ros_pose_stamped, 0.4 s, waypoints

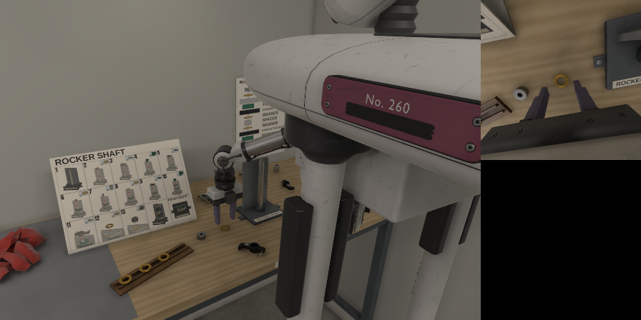R 719 12 44, 0 0 -100, 10 -99 0, 48. Base. Camera -169 405 654, 83 -42 -38, -45 -89 1
pose: {position: {x: 0.7191, y: 0.0123, z: 0.0444}, orientation: {x: -0.999, y: -0.052, z: -0.002, w: 0.001}}
gripper: {position: 0.0479}
base: {forward: 0.0000, left: 0.0000, turn_left: 0.000}

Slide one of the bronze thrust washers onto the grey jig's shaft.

pose: {position: {x: 0.7193, y: 0.0114, z: 0.0116}, orientation: {x: -0.999, y: -0.051, z: -0.002, w: 0.001}}
